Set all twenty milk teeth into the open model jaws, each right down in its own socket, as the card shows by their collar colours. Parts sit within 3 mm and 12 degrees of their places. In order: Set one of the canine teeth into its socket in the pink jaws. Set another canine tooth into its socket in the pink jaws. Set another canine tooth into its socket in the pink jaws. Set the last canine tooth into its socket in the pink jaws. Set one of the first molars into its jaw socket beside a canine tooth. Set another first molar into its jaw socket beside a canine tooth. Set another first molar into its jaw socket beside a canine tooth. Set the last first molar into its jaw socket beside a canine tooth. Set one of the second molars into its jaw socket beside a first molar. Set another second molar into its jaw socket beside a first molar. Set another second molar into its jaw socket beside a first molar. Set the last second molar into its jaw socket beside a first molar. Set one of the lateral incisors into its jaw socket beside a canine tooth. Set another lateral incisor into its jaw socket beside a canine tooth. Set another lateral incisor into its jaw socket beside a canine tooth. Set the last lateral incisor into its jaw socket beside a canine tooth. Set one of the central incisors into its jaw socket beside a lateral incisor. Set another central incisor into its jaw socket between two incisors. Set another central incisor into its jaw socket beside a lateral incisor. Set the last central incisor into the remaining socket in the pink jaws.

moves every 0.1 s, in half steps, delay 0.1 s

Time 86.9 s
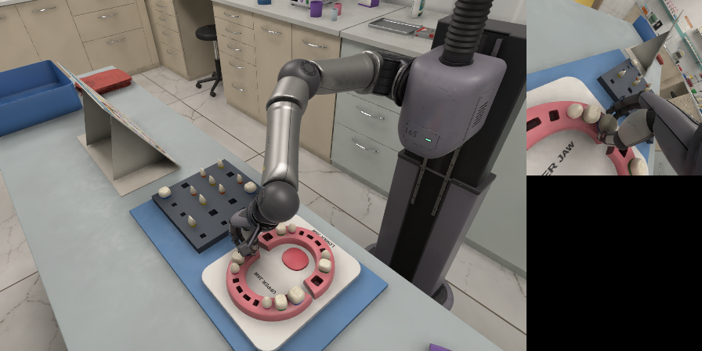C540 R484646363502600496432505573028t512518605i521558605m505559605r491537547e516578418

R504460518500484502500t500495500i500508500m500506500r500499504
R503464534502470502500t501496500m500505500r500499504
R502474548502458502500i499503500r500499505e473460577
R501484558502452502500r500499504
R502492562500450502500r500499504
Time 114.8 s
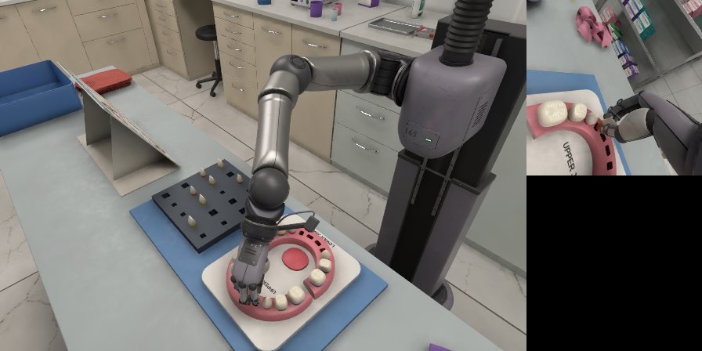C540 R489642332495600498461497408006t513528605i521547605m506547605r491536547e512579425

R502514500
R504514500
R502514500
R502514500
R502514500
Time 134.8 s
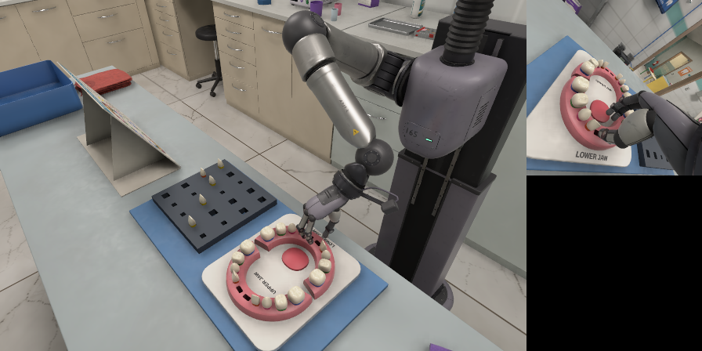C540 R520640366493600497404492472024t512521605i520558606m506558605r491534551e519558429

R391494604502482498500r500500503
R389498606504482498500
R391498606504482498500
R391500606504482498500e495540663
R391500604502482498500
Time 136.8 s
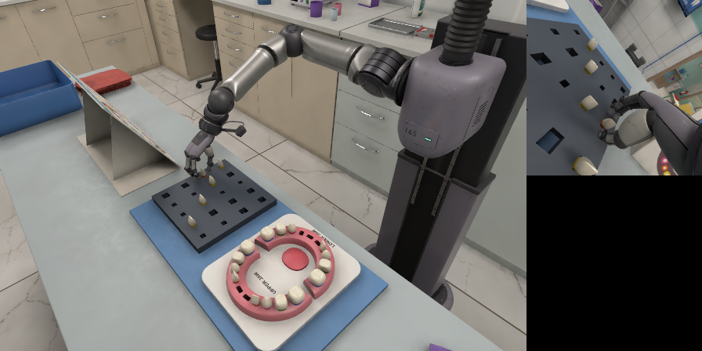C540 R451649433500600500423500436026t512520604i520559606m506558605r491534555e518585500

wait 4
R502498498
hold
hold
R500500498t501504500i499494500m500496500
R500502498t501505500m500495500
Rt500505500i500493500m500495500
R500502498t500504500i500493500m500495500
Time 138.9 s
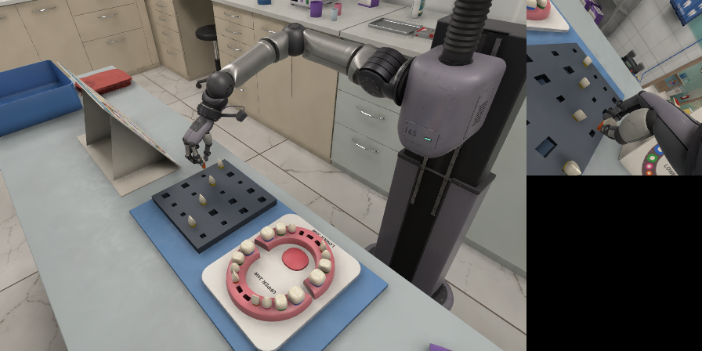C540 R454636429500600499426499432006t512528604i521546606m505549606r491534553e519584501

R605480396502480500500t501510497i498494498r500500498
R609492394500480500500t501511497r500500498
R611498395500482500500m500495497r500501498
R613500397500482498500r500501498
R615500399498480498500i498493497r500501498e484442435
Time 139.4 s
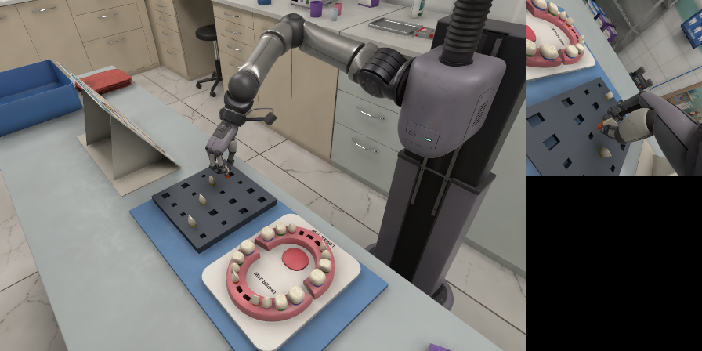C540 R473631409499600500436500423006t512528604i520546606m505548605r491534550e517575495

R615500399498480498500e484446429
R617498401498480500500e488440417
R618500403500480500500i499494498r500501499
R620504405500480500500
R618512407500480498500
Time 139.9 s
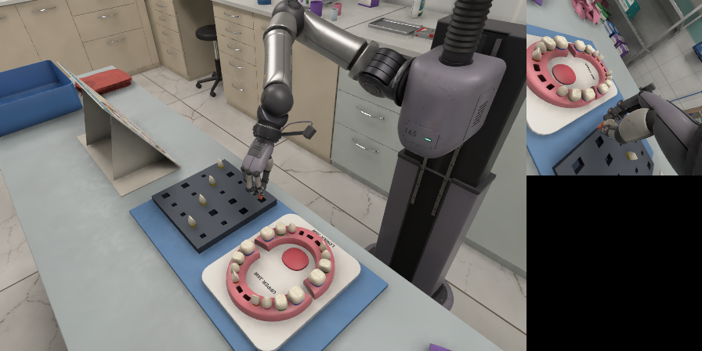C540 R495631390499600500446500416006t512528605i520546605m506548605r491535548e514563480

R605528420500482498500
R587546436500484498500
R557550461
R530544479498492500500
R511528493t502512496
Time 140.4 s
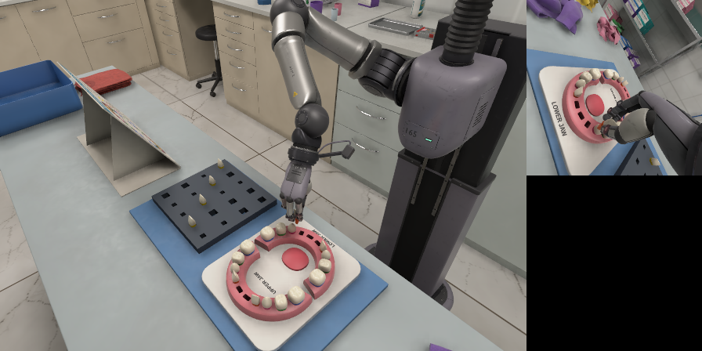C540 R514637375500600501456501410006t512528605i520545606m506548605r491536547e513557461

hold
R502506500
hold
hold
hold
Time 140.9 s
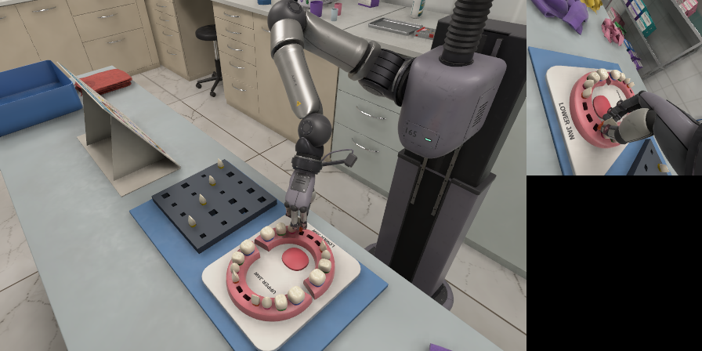C540 R515641374500600500458500409006t512529604i520546606m506548605r491536547e512559459

hold
R502500498
R502504498
R502508498
R502510498
R502512498
R504514498
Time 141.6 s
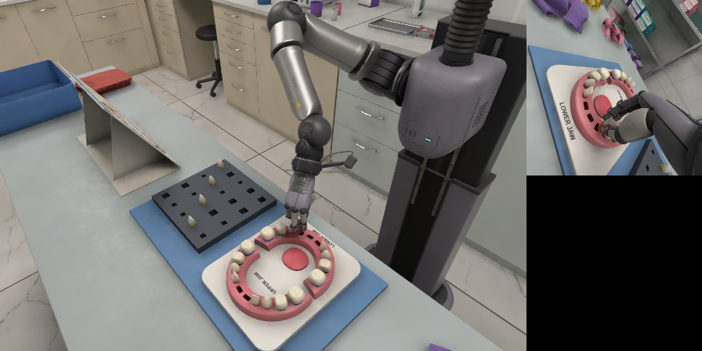C540 R515642374500600500458500409006t512529604i520546606m506548605r491536547e511560459

R504516500
R502516500
R502514500
R502514500
R502514500
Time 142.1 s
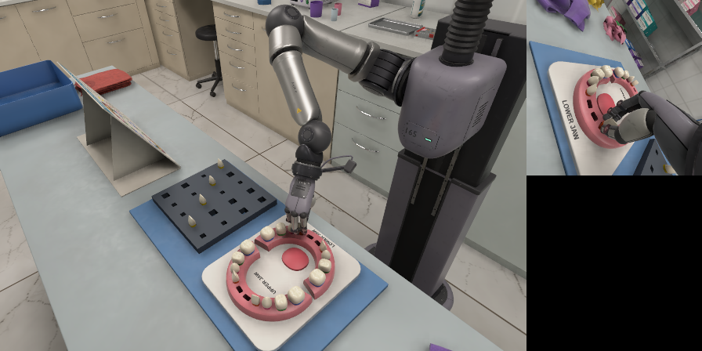C540 R515645374500600500458500409006t512529604i520546606m506548605r491536547e510562458

hold
hold
hold
R502502498
Re491520507
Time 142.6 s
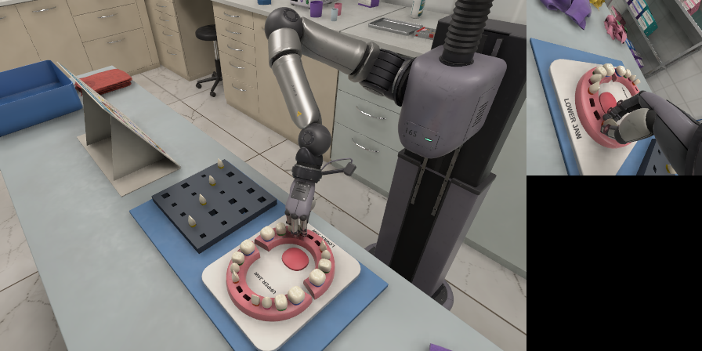C540 R515646374500600500458500409006t512529604i520546606m506548605r491536547e510563458

Re482542520
Re476562526
Re475574530
Re477578532
Re481578530
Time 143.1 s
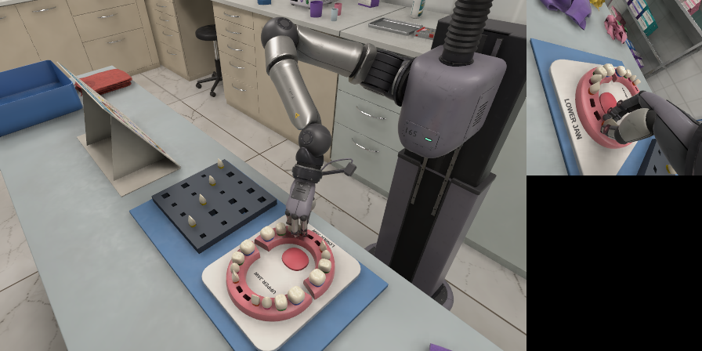C540 R515647374500600500458500409006t512528604i520545606m506548604r491536547e507570461

hold
hold
Rt502512496i498494497m499496499e497518506
hold
hold
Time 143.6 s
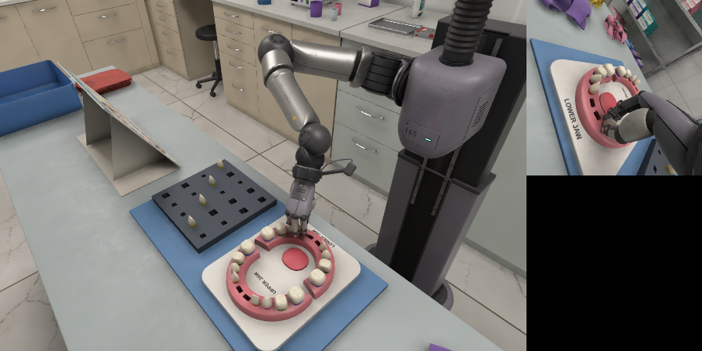C540 R515646374500600500458500409006t512528604i520545605m505548605r491536547e504580464

hold
hold
R500498498t502509497i499495498
R500496498t501503499i500498499m500499499
Rt500499500i500501500m500501500
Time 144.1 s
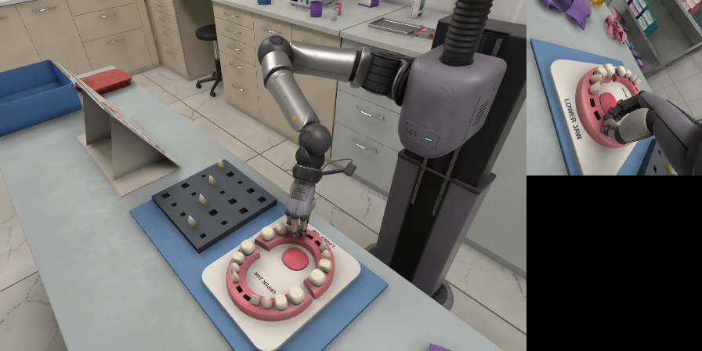C540 R515646374500600500458500409006t513528604i520546605m505548605r491536547e504581465

R500492500t500498500i500502500m500502500
R502478500500502500500t500497500i500503500m500503500
R496464500t500496500i500504500m500504500
R462460505500508500500t500494500i500510500m500508500r500499503
R423464513500516500500i500509500r500499504
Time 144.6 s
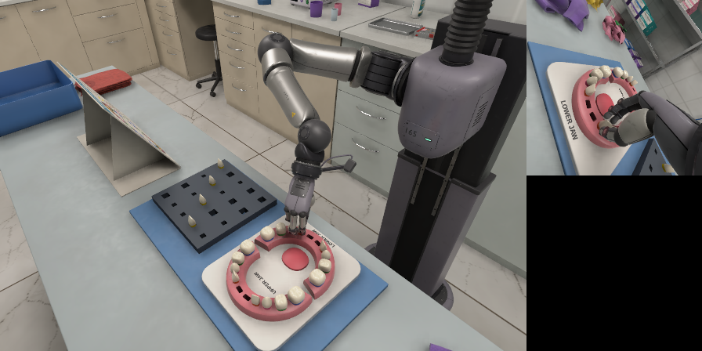C540 R514643374500600500457500410015t512524604i520550605m505552605r491536547e504580465

R383476521500524500500r500499504
R364486526500526500500r500499505
R354494527500528500500e502512526
R350498530502528500500r500499503e502512518
R350500530502528500500e498514504
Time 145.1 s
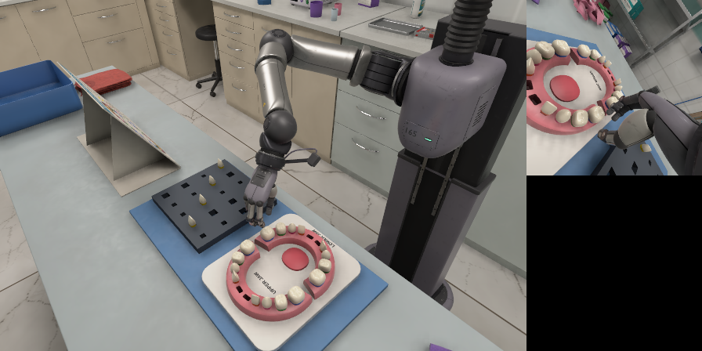C540 R491639378500600500444500417025t512520604i520558605m505558605r491534554e506579471

R348500530500528500500e498510496
R350500528500528502500e495510484
R354506527500528502500e494510476
R370524524500528502500e491518467
R393542520500524502500
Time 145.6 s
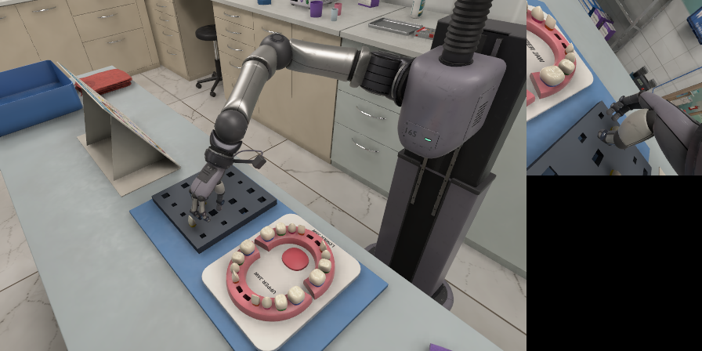C540 R461640384501600500429501429025t512520604i520558605m505558605r491533555e505581470

R429552515
R465550507500508502500
R488536503
hold
hold
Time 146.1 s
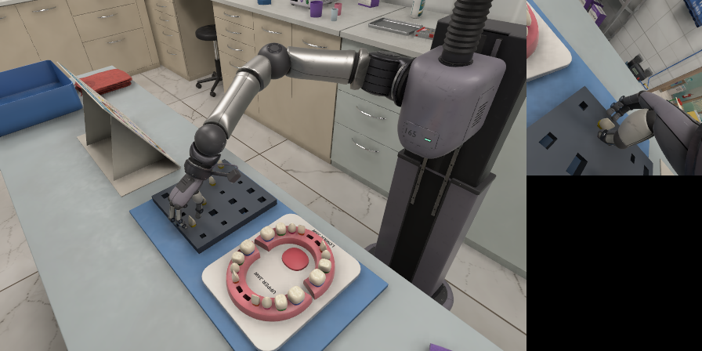C540 R450649387500600500423501436025t512520604i520558605m505558605r491533555e503585465

hold
hold
R504500500t500504500i499496500m500497500
Rt500505500m500496500
R504500500t500505500i500495500m501496500
Rt500504500i500495500m501496500
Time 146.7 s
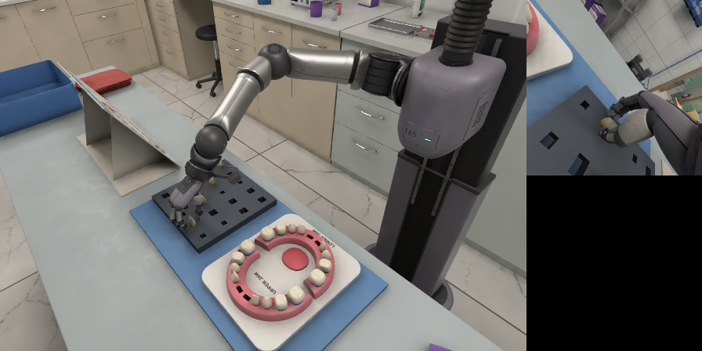C540 R450650386500600500423500436019t512524604i520555605m505555605r491533555e503586464

Rt500504500i500495500m500496500
Rt500504500i500495500m500496500
R502486500t500504500i500495500m500496500
R502470500t500499500i500500499m500495500
R504444498t500504499i499498499m500499500
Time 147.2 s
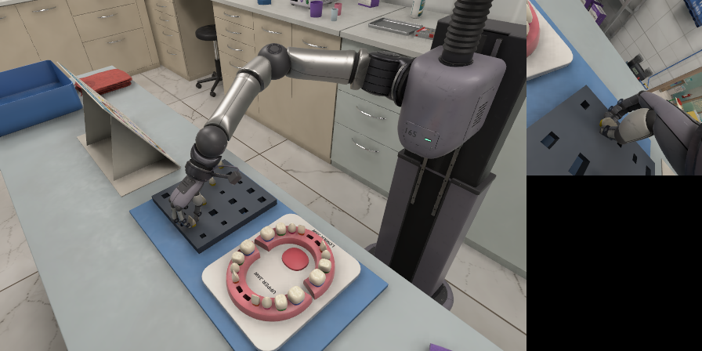C540 R450649387500600500423500436010t512527605i520549606m506550605r491533555e503586465

R509424489500498500500t501509497i499497498m500499498r500501499
R527418463500496500500t501513496i499495499m500498498r500500497
R548426433500492500500t501509497i499496499e501472466
R568448407500492500500t501508498i499495499r500500498e501476450
R578468390500492500500r500500498e502482432
